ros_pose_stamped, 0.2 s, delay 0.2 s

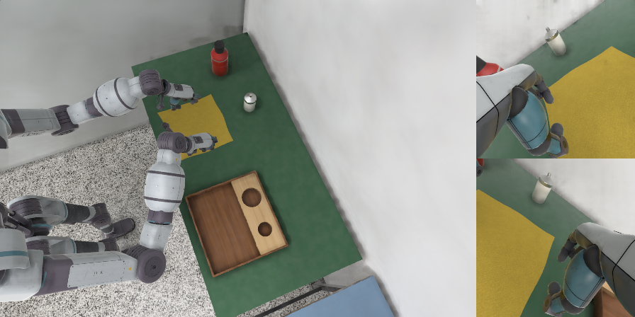R 667 91 73, -2 -1 -100, 100 1 -2, 28, tips 24 25 133, 25 91 135, 8 54 93. L 673 333 73, -1 0 -100, -100 -2 1, 27, tips 24 -25 133, 25 -91 135, 8 -54 93. Base. Camera 577 -435 1387, 16 31 -94, 92 -38 4
right_pose: {position: {x: 0.6671, y: 0.0915, z: 0.0727}, orientation: {x: -0.703, y: -0.711, z: 0.010, w: 0.003}}
right_gripper: {position: 0.0275}
right_thumb: {thumb_x: 0.0238, thumb_y: 0.0249, thumb_z: 0.1333}
right_index: {index_x: 0.0247, index_y: 0.0913, index_z: 0.1353}
right_middle: {middle_x: 0.0084, middle_y: 0.0544, middle_z: 0.0931}
left_pose: {position: {x: 0.6731, y: 0.3330, z: 0.0725}, orientation: {x: 0.712, y: -0.702, z: -0.005, w: 0.004}}
left_gripper: {position: 0.0272}
left_thumb: {thumb_x: 0.0242, thumb_y: -0.0250, thumb_z: 0.1333}
left_index: {index_x: 0.0248, index_y: -0.0911, index_z: 0.1354}
left_middle: {middle_x: 0.0082, middle_y: -0.0541, middle_z: 0.0932}
base: {forward: 0.0000, left: 0.0000, turn_left: 0.000}

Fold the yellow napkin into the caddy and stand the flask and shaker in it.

right_pose: {position: {x: 0.6756, y: 0.1279, z: 0.0554}, orientation: {x: -0.703, y: -0.711, z: 0.006, w: 0.002}}
right_gripper: {position: 0.0274}
right_thumb: {thumb_x: 0.0238, thumb_y: 0.0248, thumb_z: 0.1334}
right_index: {index_x: 0.0247, index_y: 0.0910, index_z: 0.1355}
right_middle: {middle_x: 0.0084, middle_y: 0.0544, middle_z: 0.0936}
left_pose: {position: {x: 0.6714, y: 0.3531, z: 0.0572}, orientation: {x: 0.713, y: -0.701, z: -0.004, w: 0.003}}
left_gripper: {position: 0.0275}
left_thumb: {thumb_x: 0.0239, thumb_y: -0.0241, thumb_z: 0.1337}
left_index: {index_x: 0.0248, index_y: -0.0913, index_z: 0.1354}
left_middle: {middle_x: 0.0082, middle_y: -0.0546, middle_z: 0.0931}
base: {forward: 0.0000, left: 0.0001, turn_left: 0.000}
